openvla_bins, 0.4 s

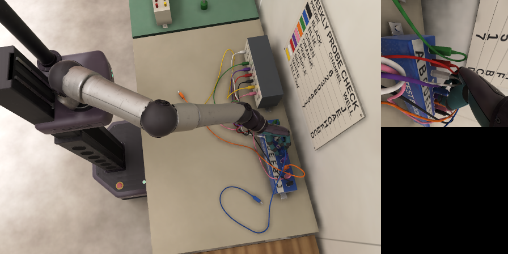R 346 90 1084, 31 89 32, 94 -35 6, 9, tips 15 30 125, 15 63 125, 6 44 70, -10 40 63, -21 39 57. Base. Camera 1168, -5 -33 -94

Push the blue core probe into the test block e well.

121 109 121 128 128 128 29 128 130 128 127 129 128 128 128 130 128 128 129 128 128 130 128 128 128
